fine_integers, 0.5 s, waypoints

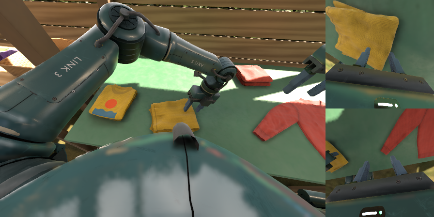R 397 -368 234, 1 0 -100, 0 -100 0, 60. L 409 -79 59, -8 26 -96, 26 -93 -27, 53. Base. Head 9 54. Camera 101 11 469, 58 9 -81, 15 -99 0
39748,-36828,23396,31379,-73,185,6038,40918,-7895,5918,-28405,-3952,620,5320,0,0,0,1501,9484

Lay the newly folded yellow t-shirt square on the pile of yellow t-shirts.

39746,-36836,23392,31382,-76,184,6038,41047,-8314,1955,-28366,-3924,597,5320,0,-13,0,1492,9466
